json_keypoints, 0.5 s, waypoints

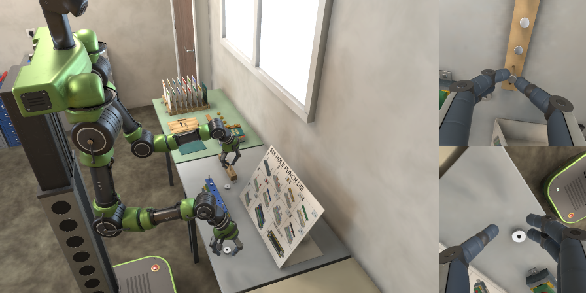R 422 -357 892, 0 0 -100, -85 52 0, 38, tips 0 -28 145, 12 27 146, -12 27 146. L 620 133 899, 0 0 -100, 100 9 0, 16, tips 0 11 146, 12 -12 145, -12 -32 146. Base. Camera 167 -1119 1935, 25 78 -57, 95 -32 -2
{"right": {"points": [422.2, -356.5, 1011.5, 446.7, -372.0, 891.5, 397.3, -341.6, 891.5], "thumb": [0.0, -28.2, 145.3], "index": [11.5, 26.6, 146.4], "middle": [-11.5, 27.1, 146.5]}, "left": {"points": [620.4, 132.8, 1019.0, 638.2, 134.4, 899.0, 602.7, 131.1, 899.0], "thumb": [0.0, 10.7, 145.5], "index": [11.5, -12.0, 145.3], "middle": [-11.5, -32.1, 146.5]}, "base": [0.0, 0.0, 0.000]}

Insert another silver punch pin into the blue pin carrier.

{"right": {"points": [422.2, -356.5, 1011.5, 446.9, -372.1, 891.5, 397.2, -341.5, 891.5], "thumb": [0.0, -28.3, 145.3], "index": [11.5, 26.7, 146.3], "middle": [-11.5, 27.2, 146.4]}, "left": {"points": [567.3, 76.7, 1083.2, 577.2, 79.2, 963.2, 557.5, 74.3, 963.2], "thumb": [0.0, 7.3, 144.2], "index": [11.5, -8.6, 143.4], "middle": [-11.5, -31.7, 146.5]}, "base": [-0.1, 0.0, 0.000]}
